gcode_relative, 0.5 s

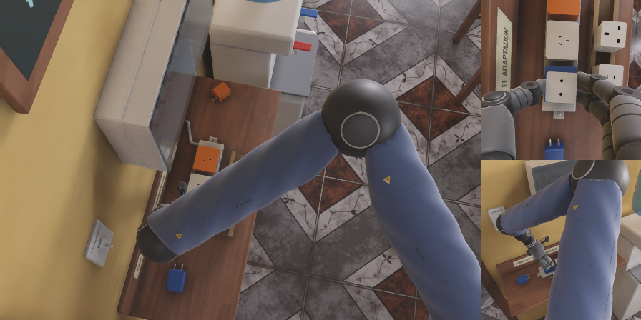R 779 -164 962, 14 -31 -94, -90 -45 1, 36, tips 0 -29 175, 15 29 177, -15 29 177. Base. Camera 463 4 2210, 23 -27 -93, -78 -63 -1

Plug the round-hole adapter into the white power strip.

G91 G1 X-0.6 Y-0.3 Z-12.1 A0.0 B0.0 C0.0 S20.9
